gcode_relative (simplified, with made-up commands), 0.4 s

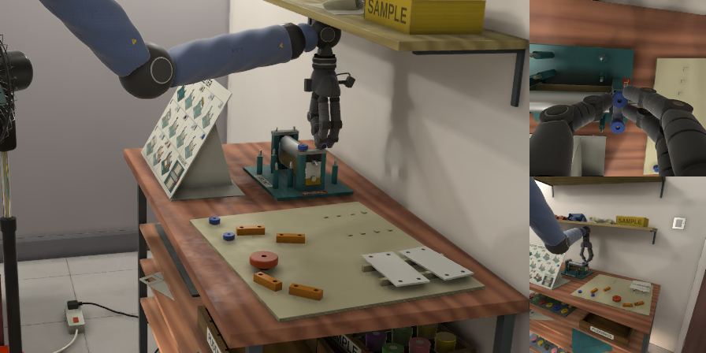R 870 -606 905, -3 -4 -100, -64 -77 5, 13, tips 0 -18 176, 15 16 178, -15 17 177. Base. Camera -1007 -1558 1464, 82 49 -30, 52 -85 4

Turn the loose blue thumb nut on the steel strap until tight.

G91 G1 X1.4 Y-1.8 Z-0.7 A-0.2 B-0.2 C-39.3 S0.0
M100 (thumb) 0.0 -1.1 0.5
M100 (index) 0.0 1.2 0.2
M100 (middle) 0.0 1.2 0.2
